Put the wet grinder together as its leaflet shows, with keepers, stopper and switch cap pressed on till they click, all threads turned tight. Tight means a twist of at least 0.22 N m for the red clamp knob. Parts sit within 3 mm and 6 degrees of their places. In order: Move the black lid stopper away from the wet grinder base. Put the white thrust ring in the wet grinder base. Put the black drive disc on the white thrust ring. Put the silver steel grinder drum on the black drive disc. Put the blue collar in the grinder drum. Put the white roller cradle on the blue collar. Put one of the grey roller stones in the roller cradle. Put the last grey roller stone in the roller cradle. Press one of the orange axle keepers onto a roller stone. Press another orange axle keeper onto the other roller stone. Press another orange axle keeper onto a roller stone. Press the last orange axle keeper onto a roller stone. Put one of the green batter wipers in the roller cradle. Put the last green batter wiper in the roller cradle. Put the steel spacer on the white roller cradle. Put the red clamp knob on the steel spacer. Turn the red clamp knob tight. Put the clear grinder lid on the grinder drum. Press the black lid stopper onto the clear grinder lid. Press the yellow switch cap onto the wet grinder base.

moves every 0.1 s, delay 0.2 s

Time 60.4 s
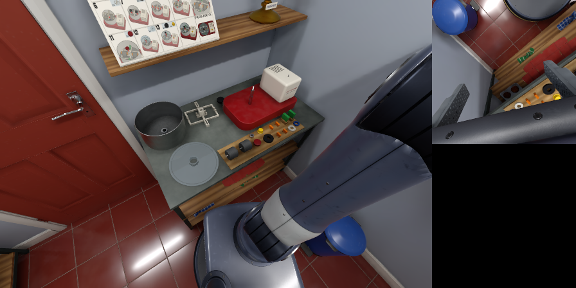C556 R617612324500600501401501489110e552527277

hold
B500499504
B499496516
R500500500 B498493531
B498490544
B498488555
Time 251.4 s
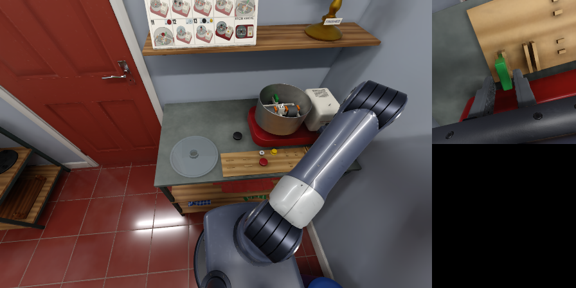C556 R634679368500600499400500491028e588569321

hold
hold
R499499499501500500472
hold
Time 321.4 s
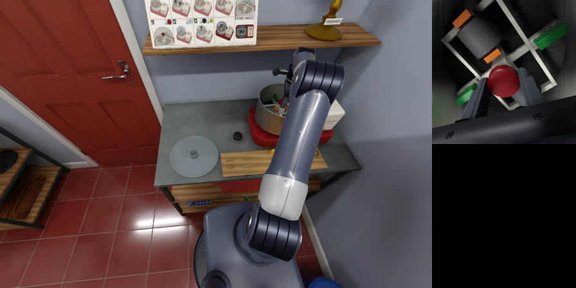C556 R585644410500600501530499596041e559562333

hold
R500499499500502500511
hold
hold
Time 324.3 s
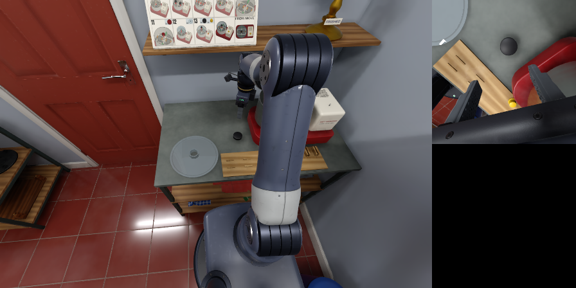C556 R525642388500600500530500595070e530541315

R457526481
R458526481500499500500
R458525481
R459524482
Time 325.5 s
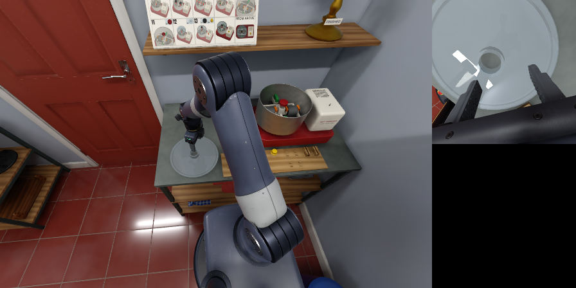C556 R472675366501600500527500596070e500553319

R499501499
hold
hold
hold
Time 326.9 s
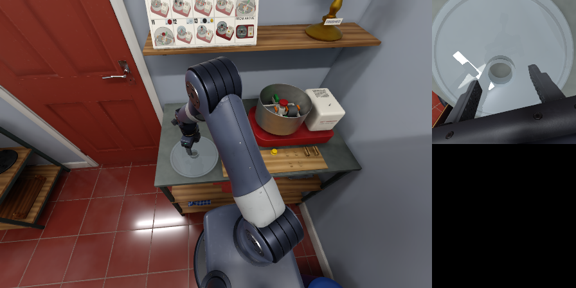C556 R471680365500600500527500596070e499555321

R502521495
R501514497
R501507499
hold
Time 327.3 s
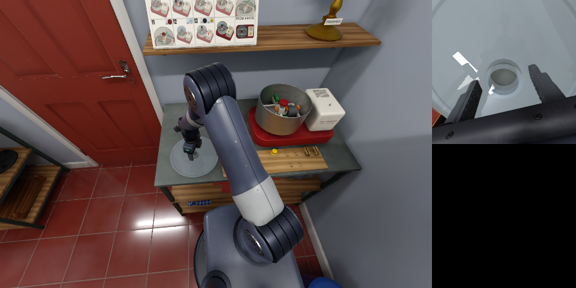C556 R471689363499600500526500597070e496560324

hold
R501499499501499500470
hold
R501499499500500500500
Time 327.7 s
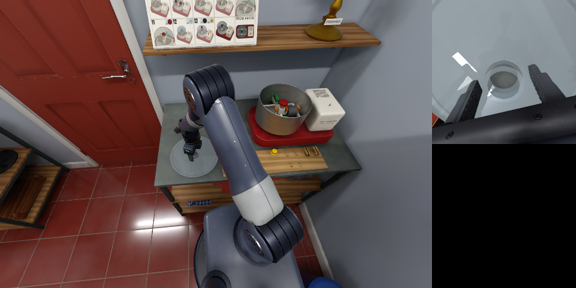C556 R471690363499600500525500597068e496560324

hold
hold
hold
hold
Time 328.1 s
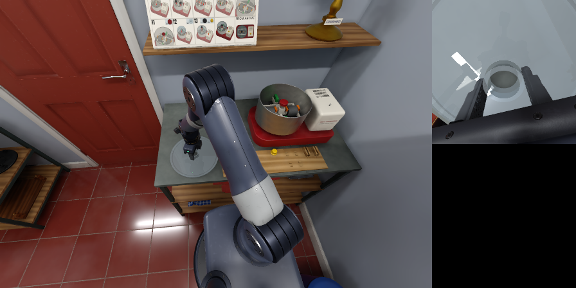C556 R471690363499600500525500597051e496560324

hold
R500492500
R501485500
R505476501
R511468504
R517465506
R523464508
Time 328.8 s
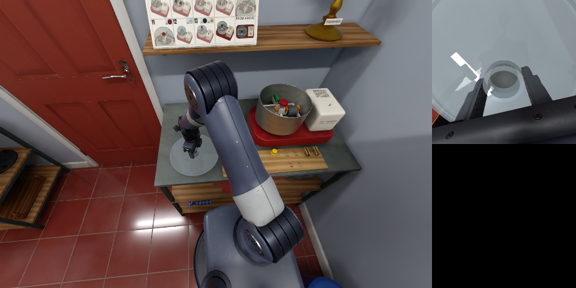C556 R472683363499600500525500597051e500554321

R527463510
R529463512
R527468511
R525472509
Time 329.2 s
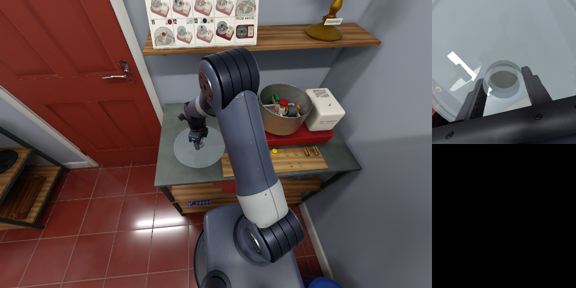C556 R483667367499600500525500597051e510545316

R527471510
R531468512
R535465514
R539464516
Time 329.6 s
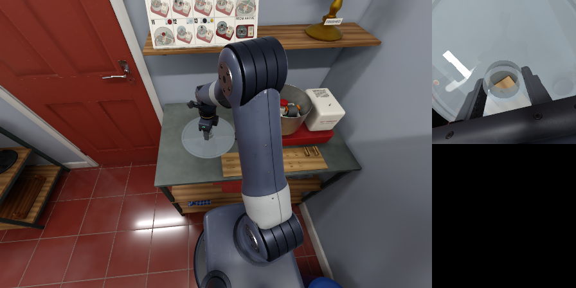C556 R494654372499600500525500597051e518540311

R542464516
R543466517
R541469516
R538473515
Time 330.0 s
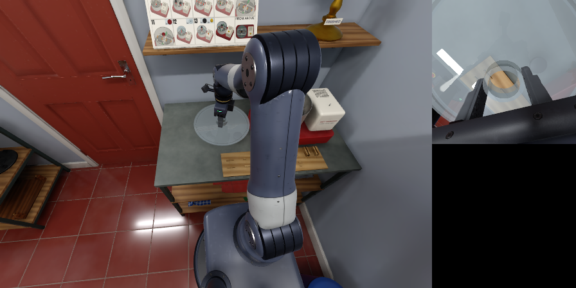C556 R511639379499600500525500597051e527537308

R532478512
R526484510
R528484511
R534483513
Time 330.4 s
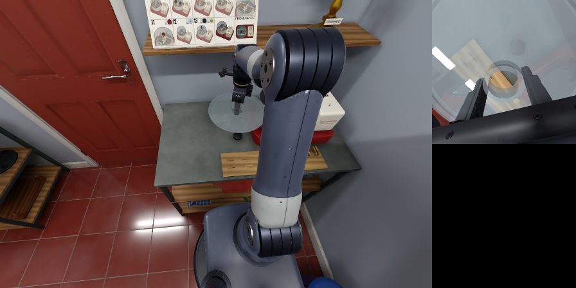C556 R527628386499600500525500597051e533537308

R542483516
R548485519
R551489520
R549495519500501500500
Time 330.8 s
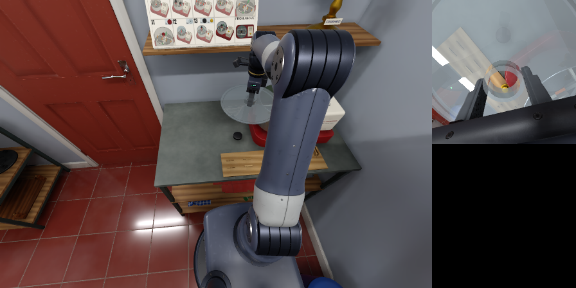C556 R543621392499600500525500597051e540539313

R543499516
R533502512500500500500
R526503510
R524505509
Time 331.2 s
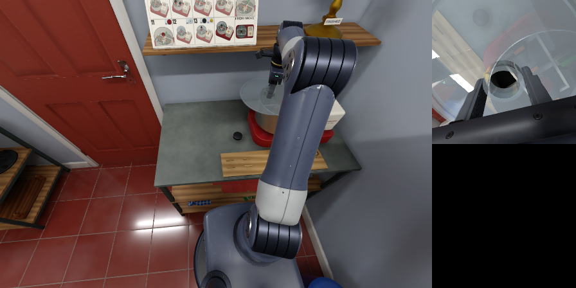C556 R563620400499600500526500597051e547546320

R530507511
R536510514
R535513513
R527514510
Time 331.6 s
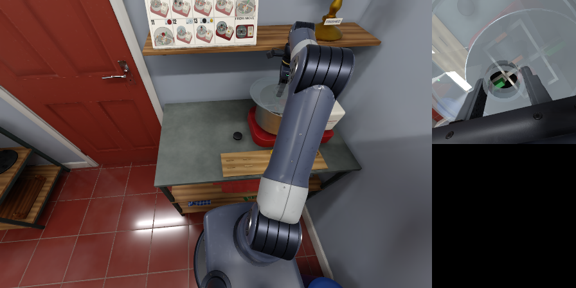C556 R576623406499600500525500597051e554553327

R514513505
R505511501
R500505499
hold
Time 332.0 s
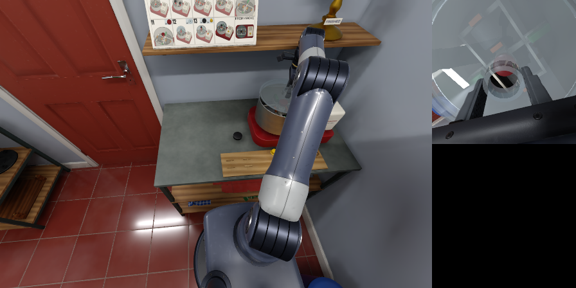C556 R585630410499600500526500597051e558559331

hold
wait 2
R498498499
hold
hold
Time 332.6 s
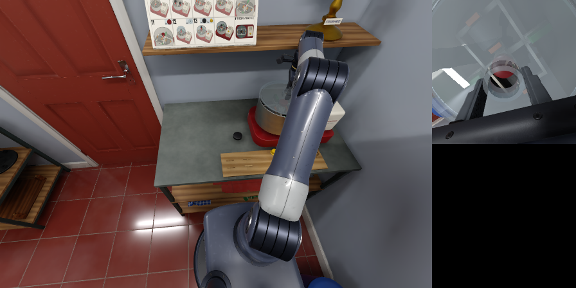C556 R585630410499600500526500597051e558559331

hold
R500499498
R501500498
R501500498
R501502498
R500503499
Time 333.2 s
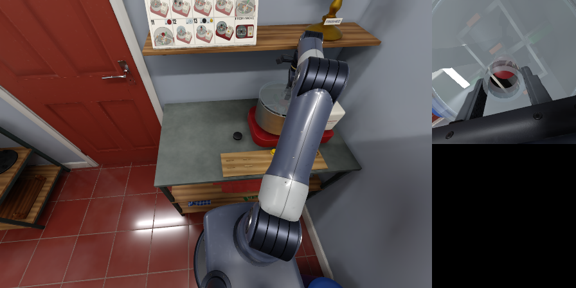C556 R585631410499600500526500597051e558559331

R500504499
R499503499
R499503498
R500503499
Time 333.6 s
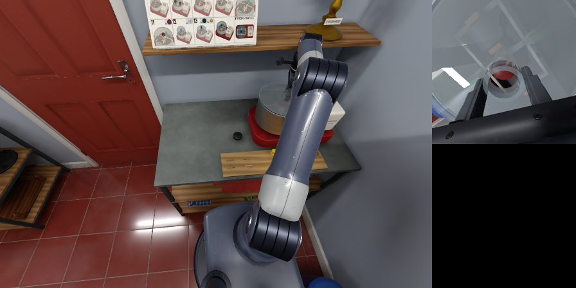C556 R585633410499600500526500597051e558560331

R500503499
R500502499
hold
hold
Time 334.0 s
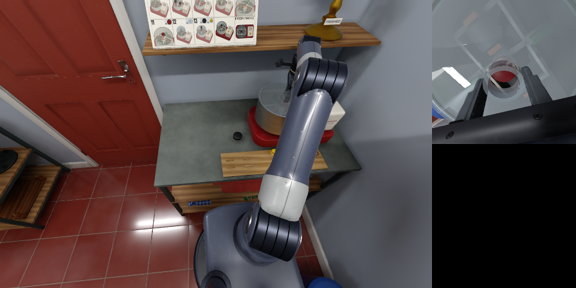C556 R585634410499600501526499597051e558560331

R500499499500500500500
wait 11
R500499499500500500515
hold
hold
hold
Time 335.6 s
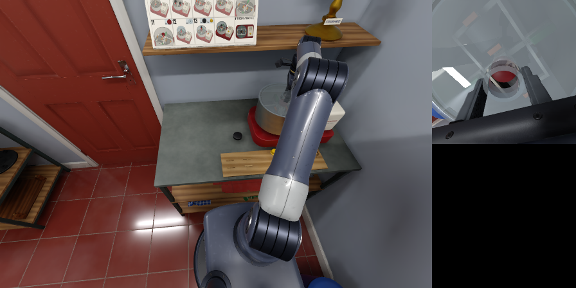C556 R585634410499600501526499597060e558560331

hold
R500495498
R499489498500500501500
R495480498
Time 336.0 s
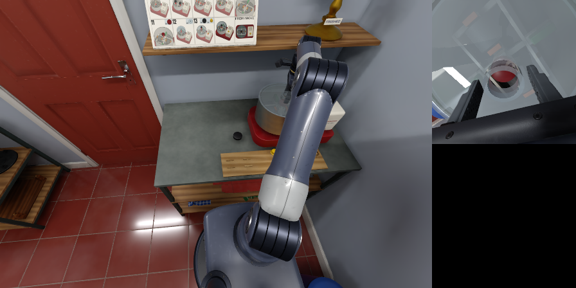C556 R585634410499600501526500597066e558559331

R490474497500500500503
R483478495
R478487494
R477492495
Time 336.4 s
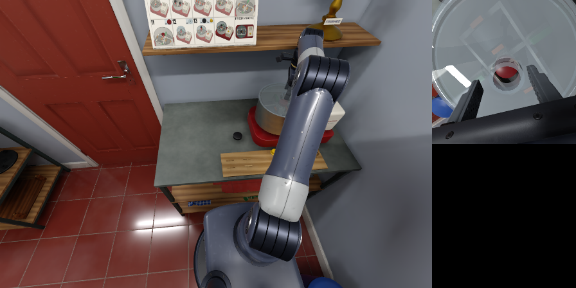C556 R582625409499600501526500597069e556556329

R477496495
R470500494
R460502494
R459504494
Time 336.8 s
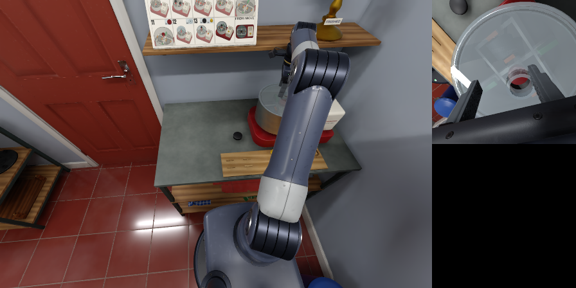C556 R572623407499600500526500597069e550551326

R465506494
R475506495
R480505496
R477512495
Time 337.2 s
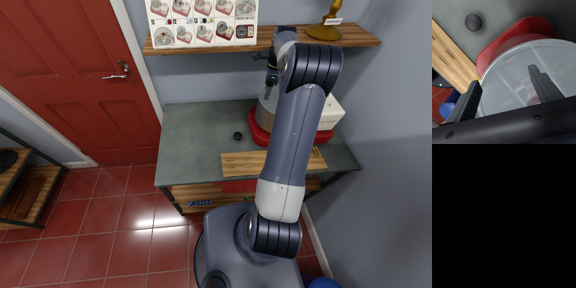C556 R554626405499600500526500597069e543548323

R470521493
R468532491
R472540489
R479540488
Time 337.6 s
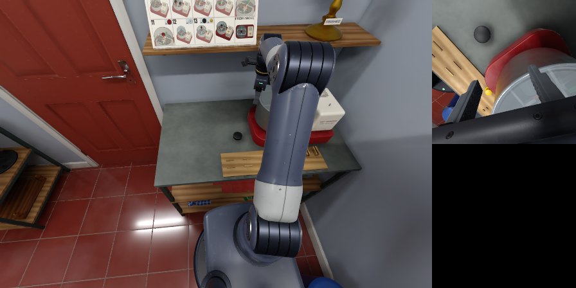C556 R544633403499600500526500597069e538547323

R486535489
R490529492
R493526493
R493532492
